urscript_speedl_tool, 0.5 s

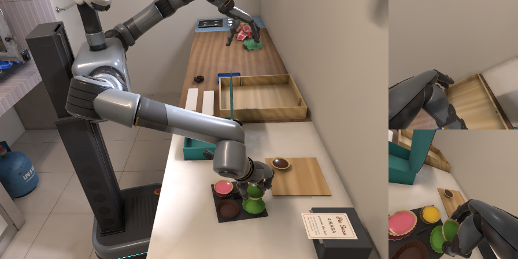R 125 633 579, 2 100 2, 80 -3 59, 46, tips 17 14 123, 26 76 124, 6 76 125, -13 41 60. L 164 376 1132, 0 100 0, -98 0 -19, 96, tips 17 13 122, 29 -106 123, 6 -107 125, -18 -107 121. Base. Camera 712, -5 57 82, 100 8 0

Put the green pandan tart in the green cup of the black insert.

speedl(in_tool([0.001, -0.001, 0.033, 0.00, 0.00, 0.00]), a=5) # right
rq_move(175) # right
set_thumb([0.000, 0.000, 0.000]) # right
set_index([0.000, 0.000, 0.000]) # right
set_middle([0.000, 0.000, 0.000]) # right
set_ring([0.000, 0.000, 0.000]) # right
speedl(in_tool([0.000, 0.000, 0.000, 0.00, 0.00, 0.00]), a=5) # left
rq_move(0) # left
set_thumb([0.000, 0.000, 0.000]) # left
set_index([0.000, 0.000, 0.000]) # left
set_middle([0.000, 0.000, 0.000]) # left
set_ring([0.000, 0.000, 0.000]) # left
set_base([0.000, 0.000, 0.000])
